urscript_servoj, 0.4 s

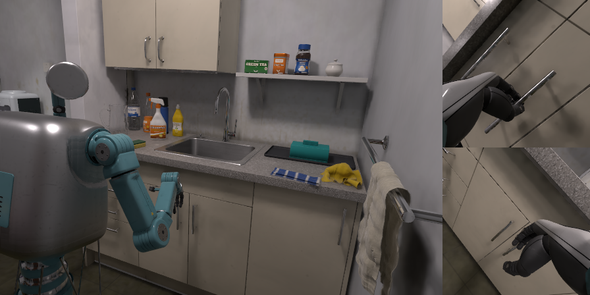R joints 9 26 -5 125 21 -73 9, 480 -253 104, 8 1 -100, 98 19 9, 40, tips 15 19 124, 21 74 125, 4 75 125. L joints 27 38 -43 70 -101 -31 149, 624 333 33, 76 -2 -64, -64 1 -77, 0, tips 15 -40 123, 21 -52 124, 3 -51 124. Torso joints 192. Base. Camera -552 -835 706, 91 33 -25, 35 -93 5
servoj([0.1578, 0.4536, -0.0955, 2.1737, 0.3706, -1.2677, 0.1524]) # right
rq_move(148) # right
set_thumb([0.015, 0.019, 0.124]) # right
set_index([0.021, 0.074, 0.125]) # right
set_middle([0.004, 0.075, 0.125]) # right
servoj([0.4680, 0.6600, -0.7430, 1.2139, -1.7587, -0.5472, 2.6003]) # left
rq_move(255) # left
set_thumb([0.015, -0.040, 0.123]) # left
set_index([0.021, -0.052, 0.124]) # left
set_middle([0.003, -0.051, 0.124]) # left
set_torso([0.192])
set_base([0.000, 0.000, 0.0000])

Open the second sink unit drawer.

servoj([0.1522, 0.4549, -0.0929, 2.1773, 0.3714, -1.2647, 0.1523]) # right
rq_move(146) # right
servoj([0.4411, 0.6739, -0.7265, 1.2549, -1.7415, -0.5528, 2.5744]) # left
set_thumb([0.022, -0.080, 0.098]) # left
set_index([0.018, -0.025, 0.108]) # left
set_middle([0.005, -0.037, 0.116]) # left
set_base([0.000, 0.000, 0.0002])
